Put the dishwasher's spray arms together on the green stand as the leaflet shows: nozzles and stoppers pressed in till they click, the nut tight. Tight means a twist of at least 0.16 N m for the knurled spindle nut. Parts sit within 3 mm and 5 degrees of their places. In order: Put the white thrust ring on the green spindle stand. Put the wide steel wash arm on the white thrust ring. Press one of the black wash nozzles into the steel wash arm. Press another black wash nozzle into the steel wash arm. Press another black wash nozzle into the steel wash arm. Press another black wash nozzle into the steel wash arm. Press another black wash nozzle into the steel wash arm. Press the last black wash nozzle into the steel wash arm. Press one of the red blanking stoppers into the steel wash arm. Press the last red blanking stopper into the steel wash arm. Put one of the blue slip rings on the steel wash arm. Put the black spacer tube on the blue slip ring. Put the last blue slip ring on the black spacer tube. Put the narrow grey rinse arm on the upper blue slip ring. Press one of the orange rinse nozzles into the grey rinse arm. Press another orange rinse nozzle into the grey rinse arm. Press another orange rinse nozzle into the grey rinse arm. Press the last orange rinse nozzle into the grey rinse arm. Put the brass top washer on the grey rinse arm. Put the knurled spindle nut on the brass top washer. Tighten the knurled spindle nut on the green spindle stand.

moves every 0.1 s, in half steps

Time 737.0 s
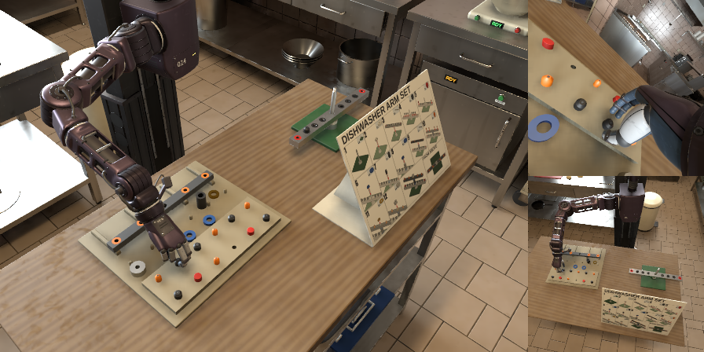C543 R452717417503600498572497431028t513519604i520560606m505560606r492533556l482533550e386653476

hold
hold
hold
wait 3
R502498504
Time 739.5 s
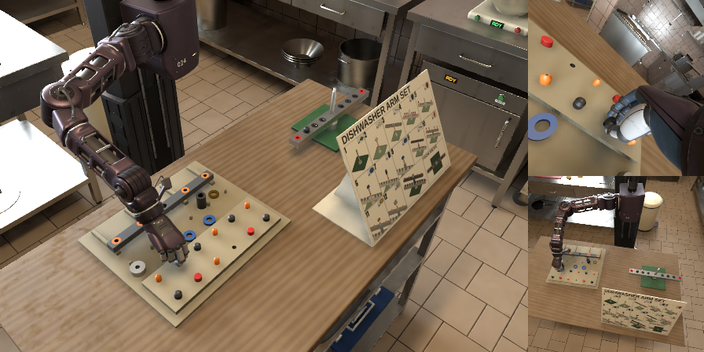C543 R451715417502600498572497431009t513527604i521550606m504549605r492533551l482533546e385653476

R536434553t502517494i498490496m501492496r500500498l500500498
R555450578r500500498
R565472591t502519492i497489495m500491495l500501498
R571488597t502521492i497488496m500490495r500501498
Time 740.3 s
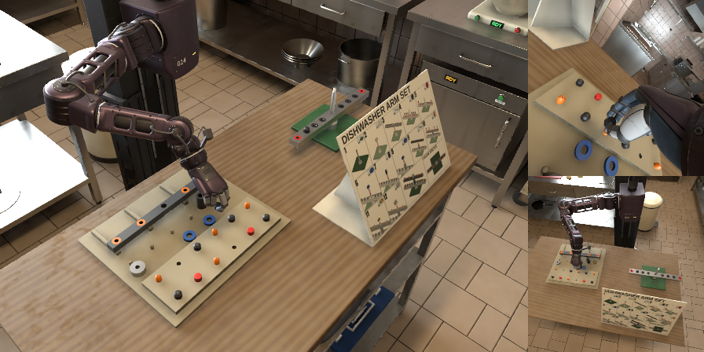C543 R475703450502600497572496431010t512527604i521549606m506550606r492534548l482535543e391649475

R573494601r500501500e571482487
R573494601e581482489
R573492601e586480493
R570492602e594482499
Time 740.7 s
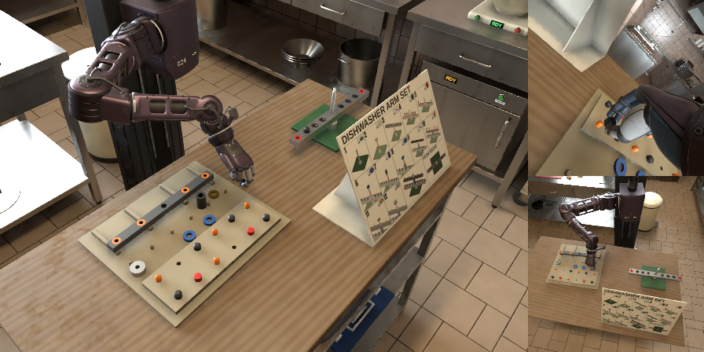C543 R490702469502600497572496431010t512527604i521549606m506550606r492535548l482535543e406645472

R570492602t503521492r499501499e600482505
R570492599e604484513
R571492600e613476524
R572494603e615462535
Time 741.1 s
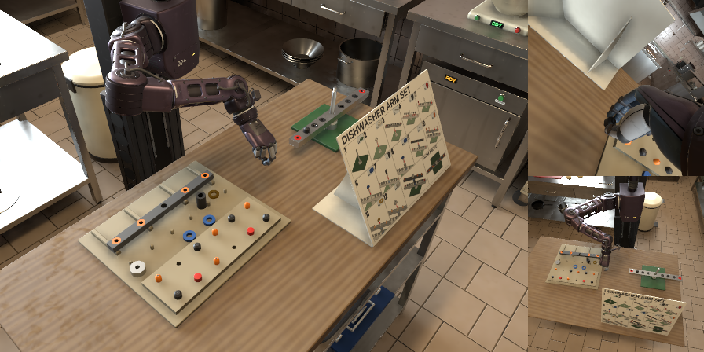C543 R504701489502600498572497431010t512527604i521549606m506550606r491536547l482535543e428641475

R570492602e616448551
R570492599e611446562
R570490599e606456571
R570492602e599460581
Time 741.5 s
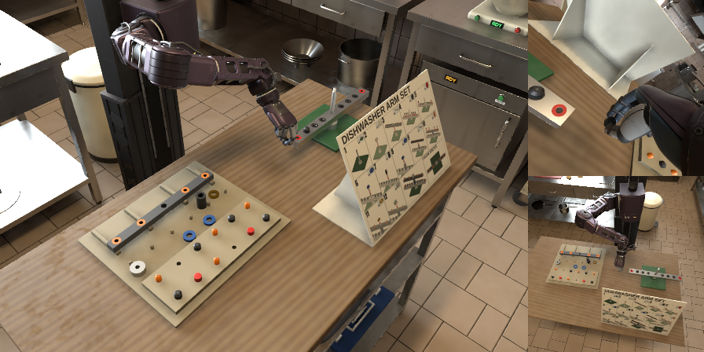C543 R518700509502600498572497431010t512527604i521549606m506550606r491536547l482535543e451631486

R570492602t504521492i497488495r500501500e593472586
R568492600e583472594
R566494596e574484592
R560500587e562502581
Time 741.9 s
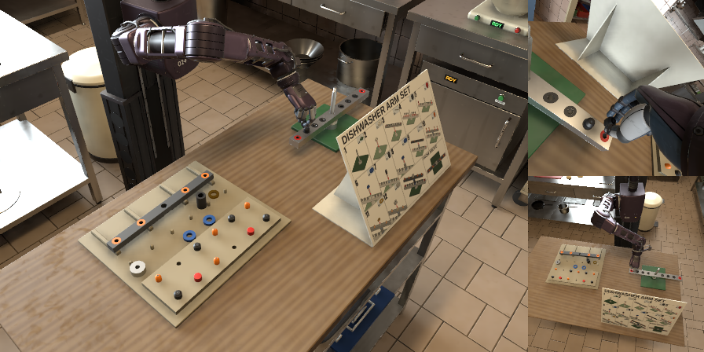C543 R532699528502600498572497431010t513527604i521549606m506549606r491536547l482535543e469626505

R549508572e549518562
R527522544e532524538
R512530518e517520517
R500524503e508516503
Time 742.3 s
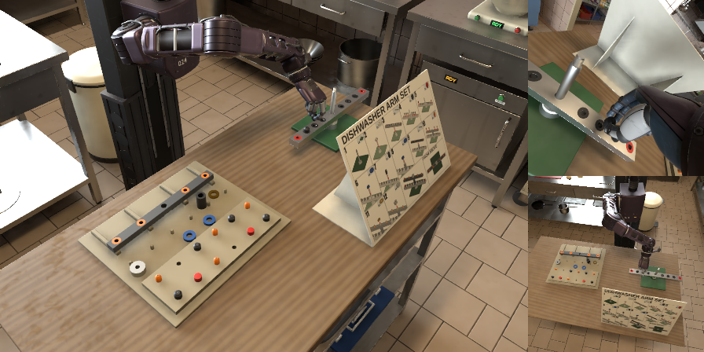C543 R540702538502600498572497431010t513527604i521549606m506549606r491536547l482535543e476630514

hold
hold
hold
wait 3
R497500500
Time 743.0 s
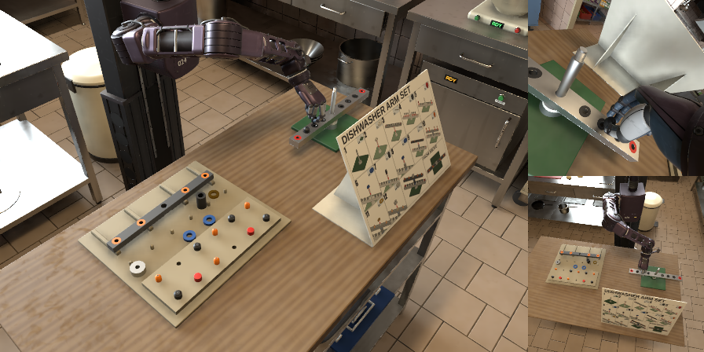C543 R539704538502600498572497431010t513527604i521549606m506549606r491536547l482535543e476630513

Rt504521491
hold
hold
R500502503
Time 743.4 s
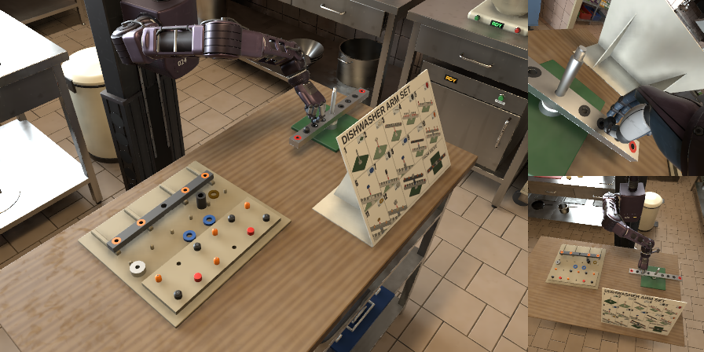C543 R539704538502600498572497431010t514527604i521550606m506549606r491536547l482535543e476630513

R502506501
R500512500502500497500
R498512499506500495500
R499508502506500495500
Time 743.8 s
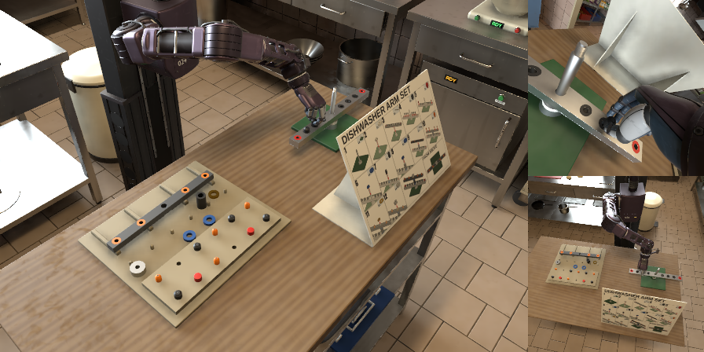C543 R540706537504600500572497431010t514527604i521550606m506549606r491536547l482535543e476632512

R501504506
R503502507501500498500
hold
Rt503517494i497489496m499491496
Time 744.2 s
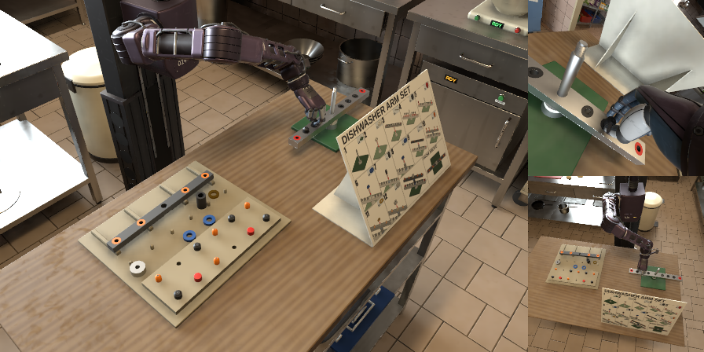C543 R540706538506600501572497431010t514527604i521550606m506549605r491536547l482535543e476633512

Rt503520493i497488495
hold
hold
R498506503501500498500t502515495i497491497m499493497
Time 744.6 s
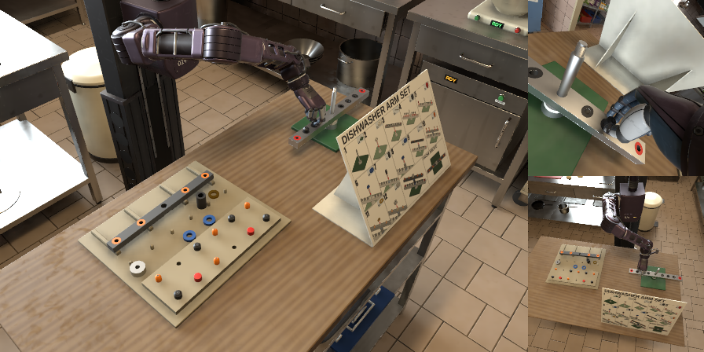C543 R540706538506600501572497431010t514527604i521550606m506549606r491536547l482535543e476633512

R497514505502500497500
R497520505t502516494i497490496
R499520504501500498500t502518493i498488495m499492496
R500522503t503520493i498487495m499491496
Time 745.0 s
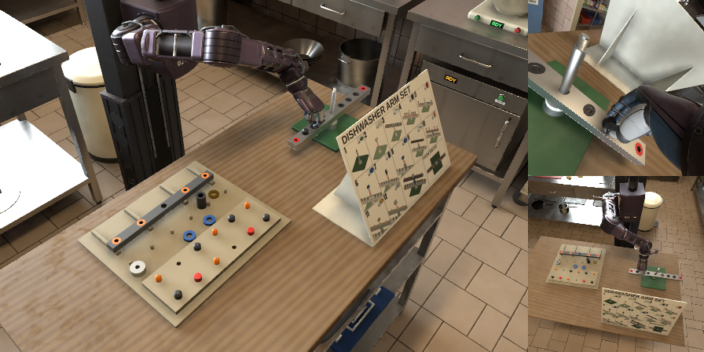C543 R540709538508600502572496431010t514527604i520550606m505549605r491536547l482535543e476634511

R502526504t503521492
Rm500491496
Rt501520492m500490495
R500504503
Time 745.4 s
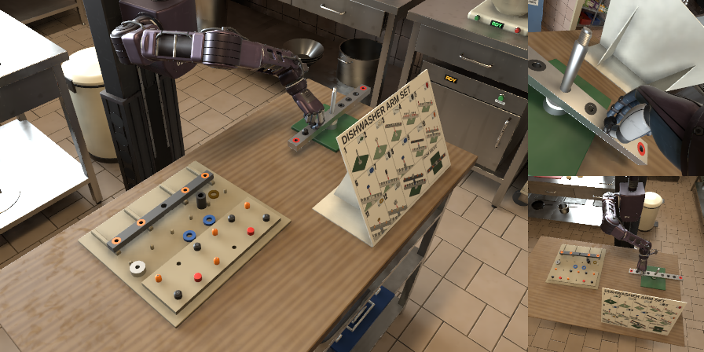C543 R540710538508600502572496431009t514527604i521550605m505549605r491536547l482535543e476636511

R500494503499500504500
R502490504497500505500
R504488505493500507500
R503488507490500507500e508486523
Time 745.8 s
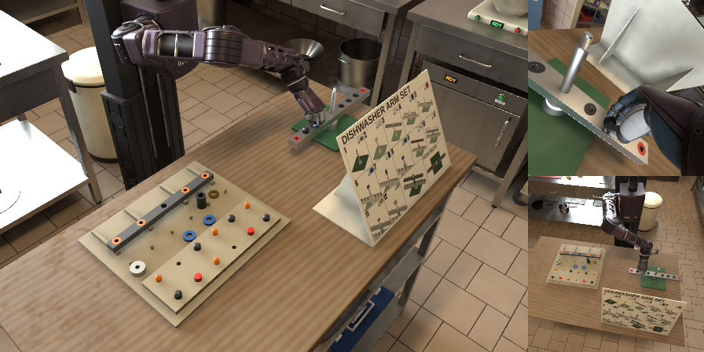C543 R540709538505600500572497431009t514527604i521550606m505549605r491536547l482535543e477635512

R501490506493500507500e506486519
R500494503
R499500502500500500500
R499502502501500498500
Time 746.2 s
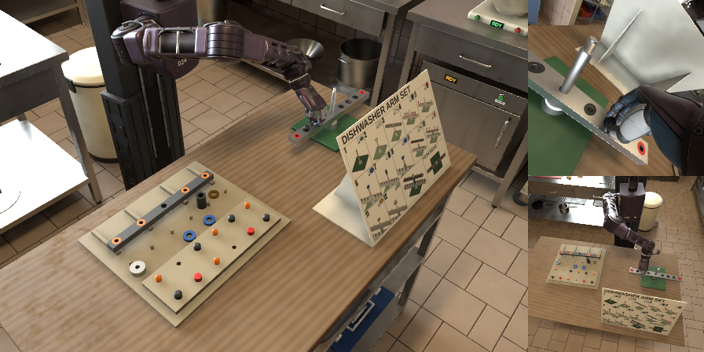C543 R540708538502600497572497431010t514527604i521550606m505549605r491536547l482535543e478633515

hold
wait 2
Rt501511497i498494498m500495498
Rt499500500i500499500m500499500
Rt500498500i500502500m500502500
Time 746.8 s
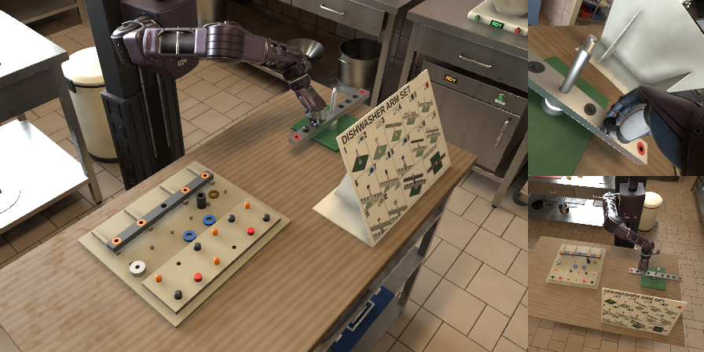C543 R540708538502600498572497431011t513526604i521550606m505549606r491536547l482535543e478633514

Rt500496500i500504500m500504500
Rt500492499i500510499m500510499r500500501l500500501
Rt500493500i499509499m500510499r500500503l501498502
Rt500497500i499505500m500506500r500499503l500498504
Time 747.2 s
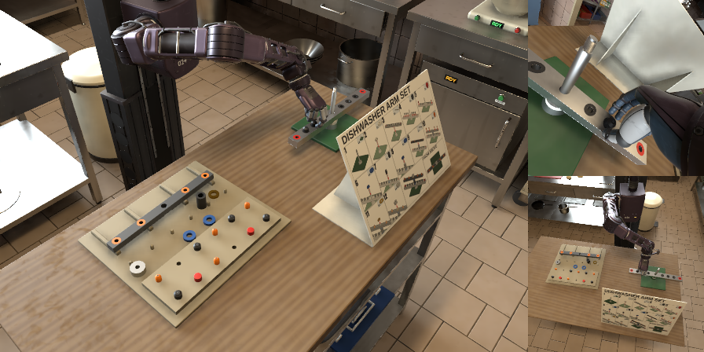C543 R540708538502600498572497431027t513519604i521559605m505558605r491536548l482534544e478633514

Rr500498505l500499503
Rr500498504l500500502
Rr500500503l501500501
R499486502t499500500r500500502l501500501
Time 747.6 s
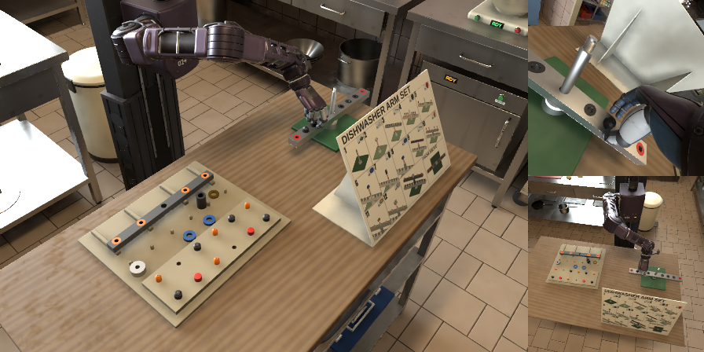C543 R540708538502600498572497431029t513519604i520560606m505560605r491534553l482533547e478633514

R497464498r500500502l500500501
R485456477500502500500l500500501
R464466444500506500500l500500501
R447480416500508500500l500500501e448474436
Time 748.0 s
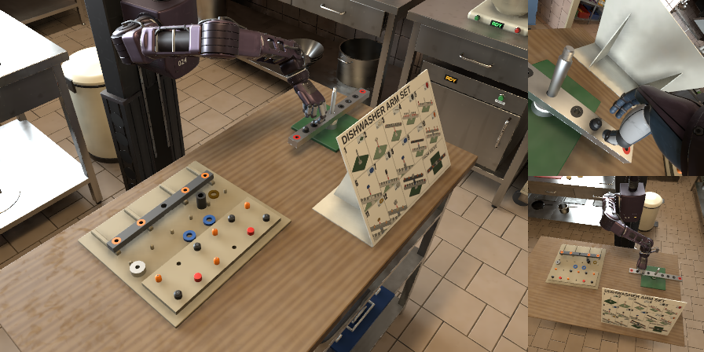C543 R537701533502600498571497430029t512519604i520560606m505560605r492534555l482533548e473629510

R440488401500510500500l500500501e437474430
R439492400500510500500
R439492400499512502500l501500501
R439492403499512502500
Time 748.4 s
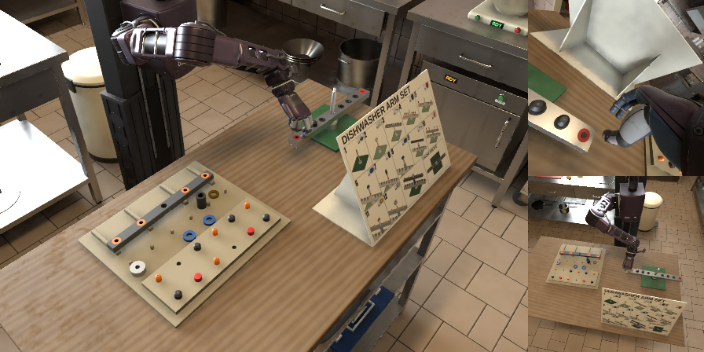C543 R525699513503600498566497425029t512519604i520560606m505560605r492534555l482533549e460625495

R438494401499512502500e421494441
R439494403500510500500e421496449
R441496404500510500500e419498455
R442496402500510500500e416518452
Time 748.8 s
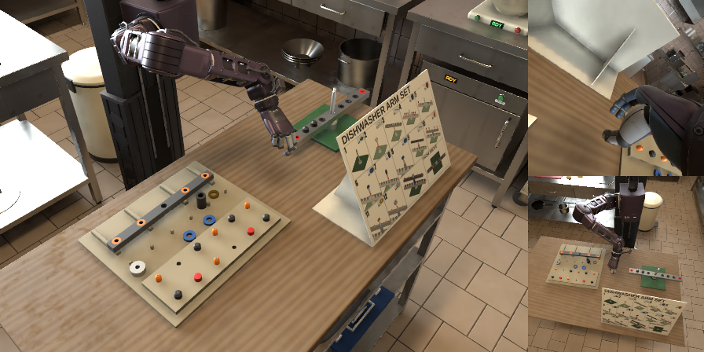C543 R513698493503600498560497420029t512519604i520560606m505560605r492534555l482533550e444625485

R439498403499512502500e409528452
R439500400499512502500e407540455
R439502400497512500500e412542464
R439504403498510499500e417544472
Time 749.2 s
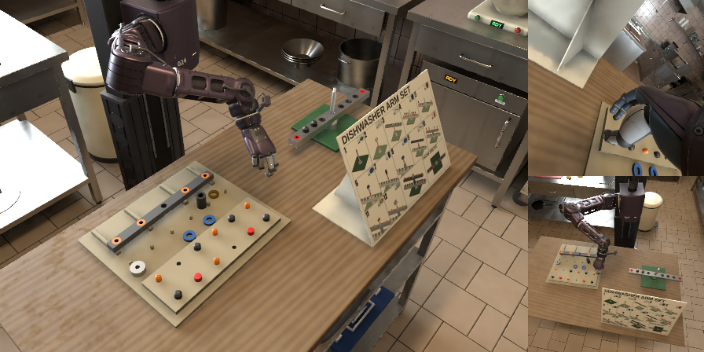C543 R501699473502600497554497416029t512519604i520560606m505560605r492534555l482533550e426632476

R439506403500510500500e419542479
R440508401500510500500e424544485
R441510401499512502500e431544490
R441510401497512500500e442534495
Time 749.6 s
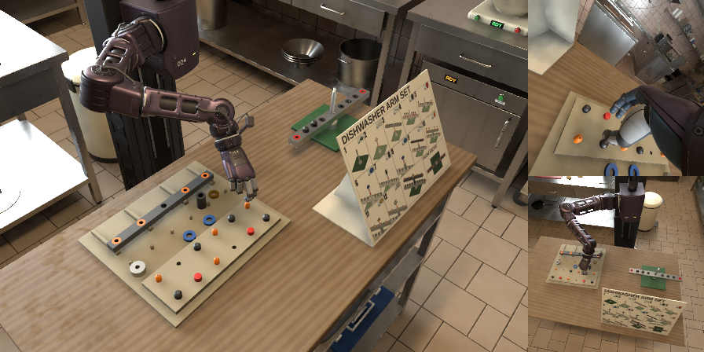C543 R488700452502600498548497412029t512519604i520560606m505560605r492534555l482533550e410640473

R441512404498510499500e451520500
R439514403498510499500e460516501
R442514402500510500500e468528500
R441516401499512502500e478526499
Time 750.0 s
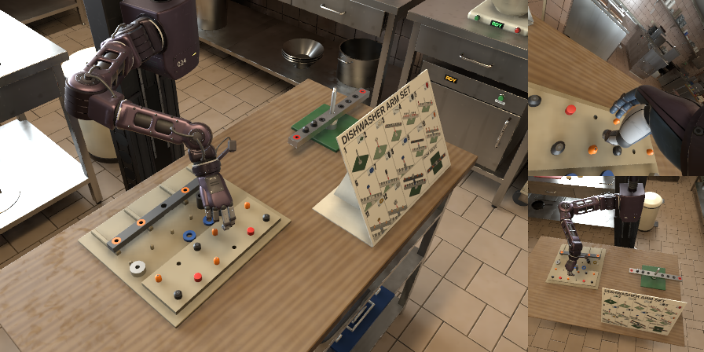C543 R477703432502600497541497409029t512519604i520560606m505560605r492534555l482533550e402645473

R441518401499512502500
R441518404498512499500
R441518404498510499500
R443518405498510499500
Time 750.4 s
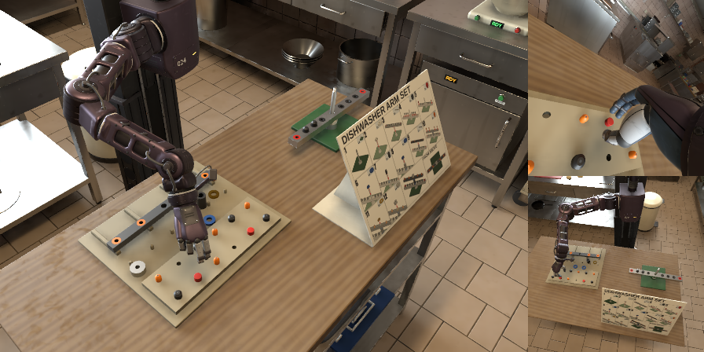C543 R464707412501600498534497406029t512519604i520560606m505560605r492534555l482533550e401648473

R446518407497510500500
R457522425497508500500
R472530450497506500500
R486538475
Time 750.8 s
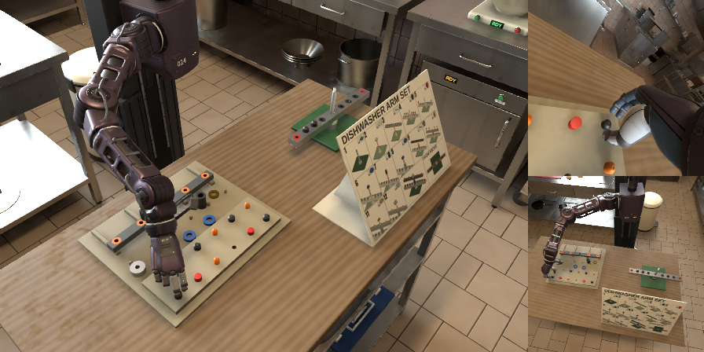C543 R455712397501600497529497404029t512519604i520560606m505560605r492534555l482533550e407652472

R496540492
R500532500
hold
hold
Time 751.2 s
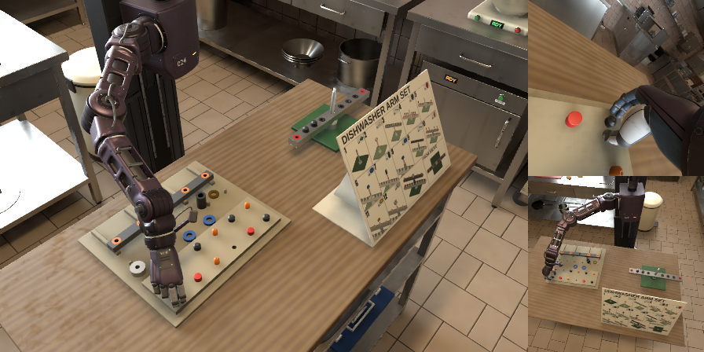C543 R454719395501600497528497404029t512519604i520560606m505560605r492534555l482533550e410656472

R501498506
hold
hold
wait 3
R501496506
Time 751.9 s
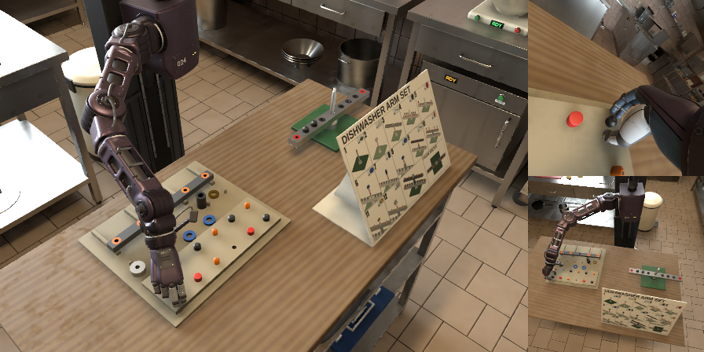C543 R454719395501600496528496404029t512519604i520560606m505560605r492534555l482533550e410655472

hold
hold
hold
R498498503t500504501i500494500m501495500
R496498502
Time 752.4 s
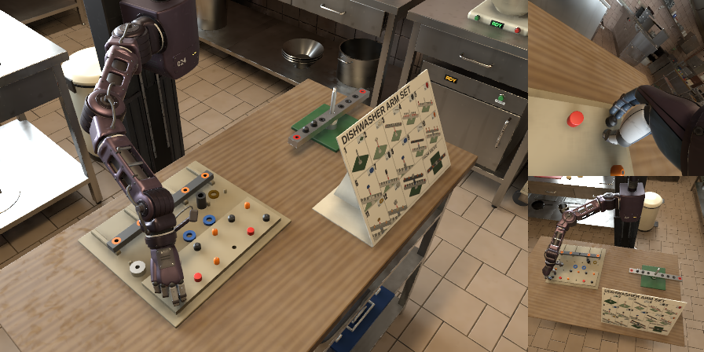C543 R454719396501600496528496404024t512520605i520557606m505558605r492534555l482533550e409655472

Rt500504500i500494500m500495500
Rt500506500i500494500m500495500
Ri500494500m500495500
Rt500505500i500499500m500495500
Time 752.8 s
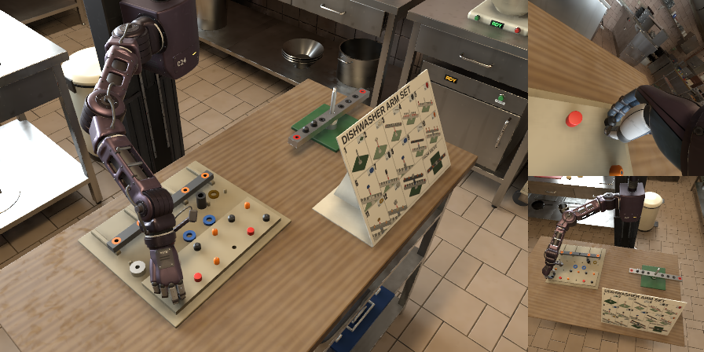C543 R454719395501600496528496404014t512526605i521552606m506552606r492534555l482533550e409655472

Rt500505500m500499500
R499498504t501506498i499494498m500497498
Rt501513496i498489497m499493497r500500498l500500498
Rt502515494i498487496m499491496
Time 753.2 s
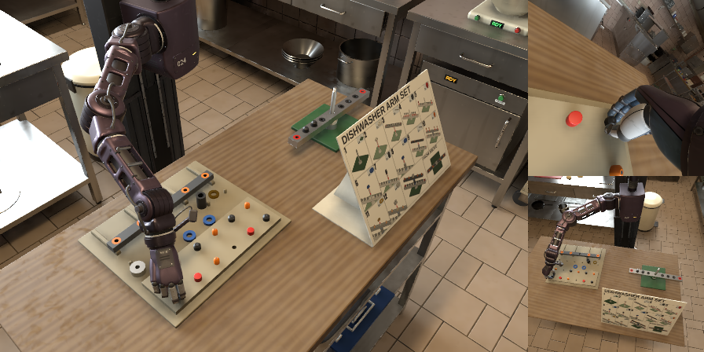C543 R454719395501600496528496404011t512528605i520551606m505551605r492534554l482533549e409655472

Rt502515494r500500498
R499494504t502516494r500500498l501500498
R499476504t502517494r500500498e494484501
R503456512i497488496m500492497r500500498l501500498e486474500
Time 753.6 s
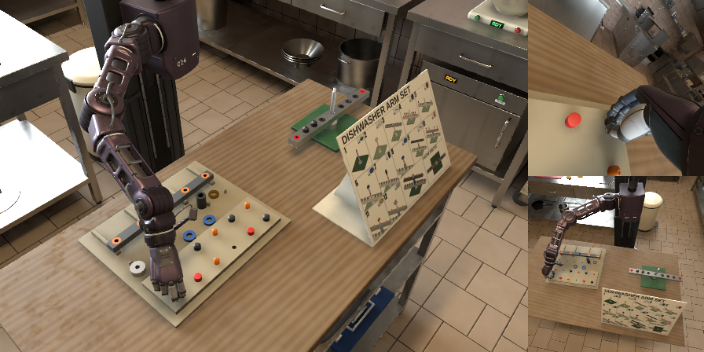C543 R454716395501600496528496404010t512528604i521550606m505551605r492534552l483533547e409654472

R520452541500496500500r500500498l500500498e473468500
R541458573500490500500t503518494r500500498
R555468596500488500500t503520492i497488495m500492496r500500498l500500498
R562474603501486498500t503522492i497487495m500491496r500500498l500501498
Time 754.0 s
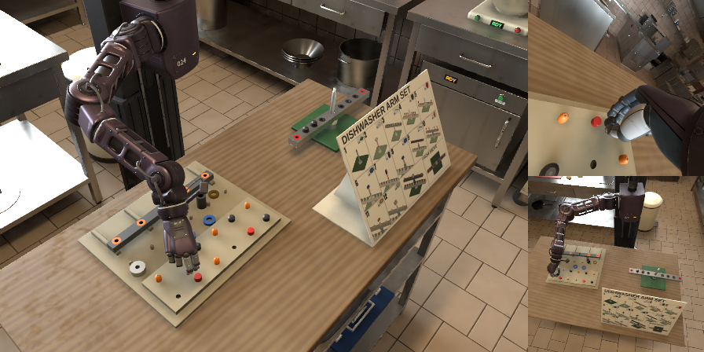C543 R462708409501600496534496406010t512528604i520550606m505550605r492534550l482533544e402648472

R562478606503486500500t503522491i497486495r500501498
R562478606502486501500
R562478606502486501500r500501499l500501500
R564476607500486500500e516486499
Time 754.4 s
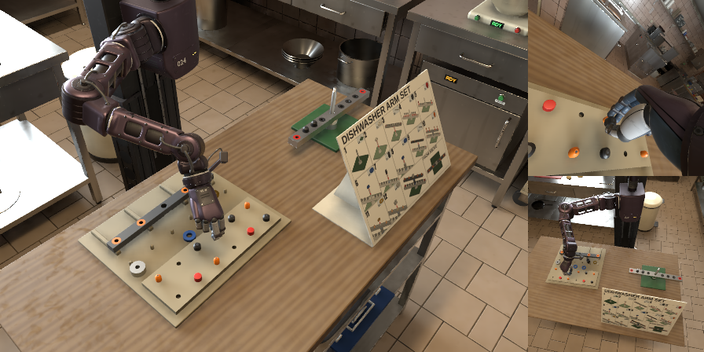C543 R475704430501600496543496410010t512528604i520550606m506550605r492535548l482534543e400647473

R564478607501486498500e526480499
R563480604501486498500
R563482604502486501500m499490495r500501499
R562482603502486501500
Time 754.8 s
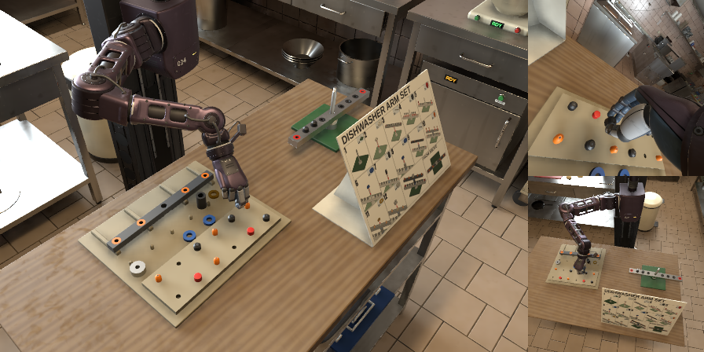C543 R488700450502600496551496414010t512528604i520550606m505550605r492536547l482535543e406643472

R562484606502486501500e555478502
R562486606500486500500
R562488606500486500500
R562490606500486500500
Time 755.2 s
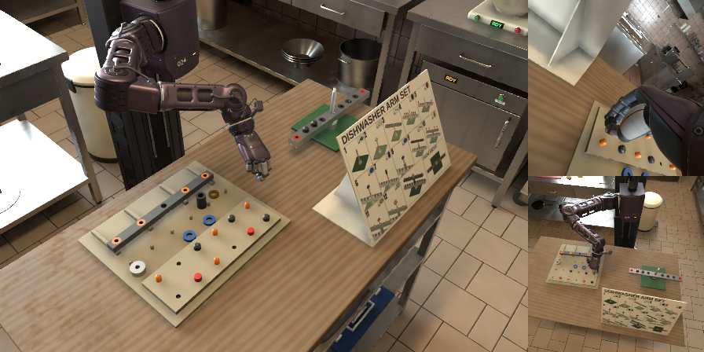C543 R500698471502600497559496420010t512528604i520550606m505550605r492536547l482535543e419640473

R560492605502486501500e574480516
R562492606503486500500e585472526
R562494606501486498500e586464534
R562496606500486500500e587470540
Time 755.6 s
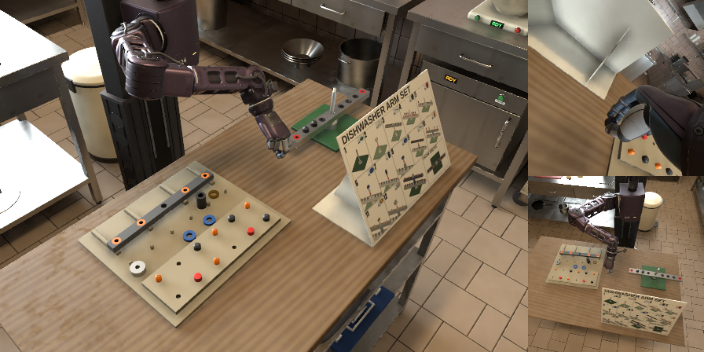C543 R513697492502600497567496426010t512528604i520550606m505550605r492536547l482535543e436634478

R560498605500486500500e589468551
R562500606500486500500e588474556
R560500605500486500500e583488557
R561500607500486500500e581494563
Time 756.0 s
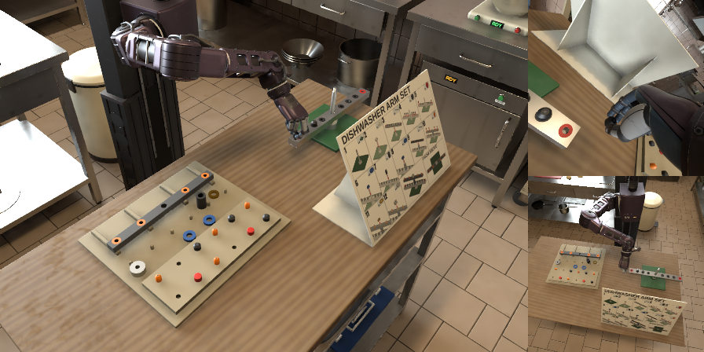C543 R525697512502600497574497432010t512528604i520550606m505550605r492536547l482535543e454630489

R562500606501486498500e577484575
R560502605501486498500e572486578
R562500606500486500500e567500578
R559502603500486500500e561516573
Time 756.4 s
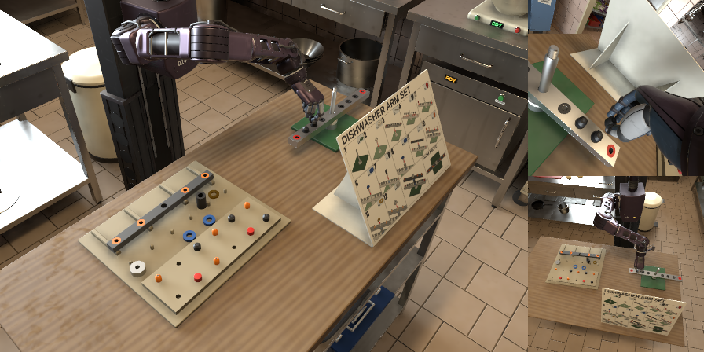C543 R538697533502600498580497440010t512528604i520550606m505550605r492536547l482535543e469628504

R553508592501488498500e552518569
R541518573501490498500
R525526545
R509532519498496499500e515532510
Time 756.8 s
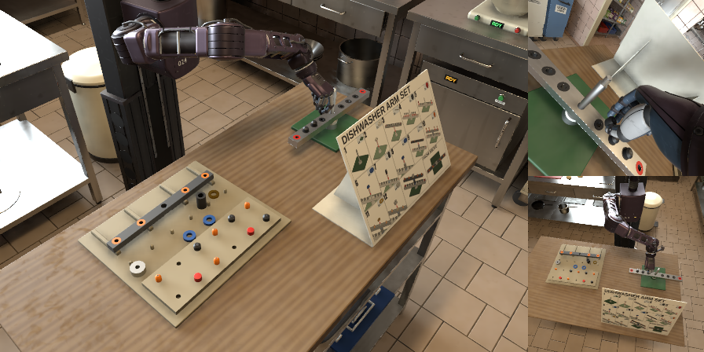C543 R546701546502600498583497444010t512528604i520550606m505550605r492536547l482535543e478632516

R500522503e505526496
R497510500
hold
hold
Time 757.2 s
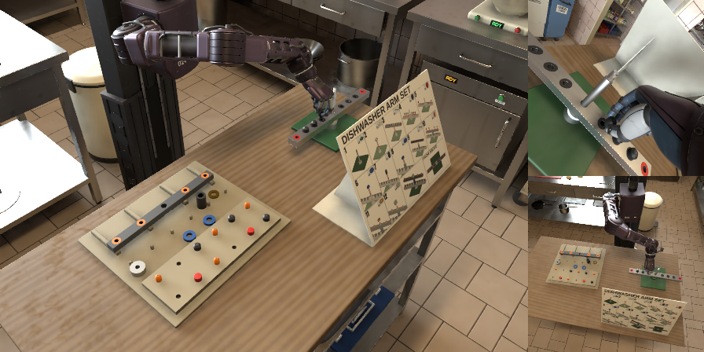C543 R546704546503600498583497445010t512528604i520550606m505550605r492536547l482535543e479636515

hold
hold
hold
R498500499i497485494
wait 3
R500502503
